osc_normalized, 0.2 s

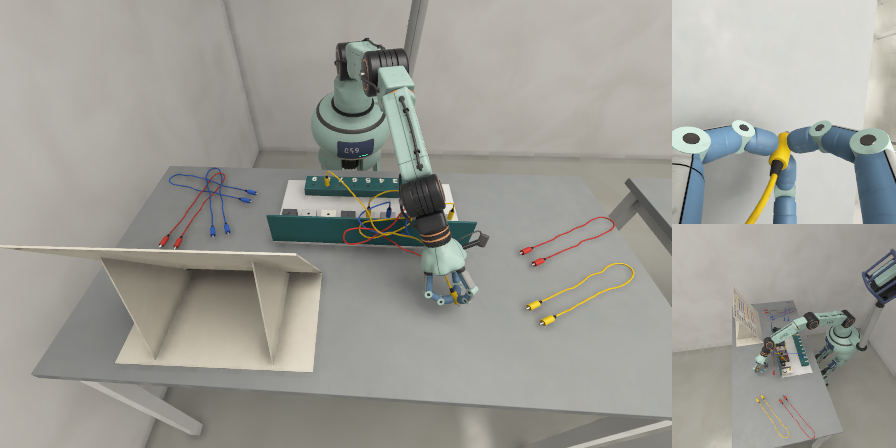R 790 112 50, 51 30 -80, 79 -53 31, 10, tips 0 -14 132, 10 6 136, -11 8 132. Base. Camera 1104 -176 688, -67 6 -74, 11 99 -2

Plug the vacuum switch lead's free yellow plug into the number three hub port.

[-0.061, -0.008, 0.173, -0.061, 0.021, 0.093, 1.00, 0.000, 0.000, 0.000, 0.013, 0.010, 0.012, 0.000, 0.000, 0.000, 0.000, 0.000, 0.000]
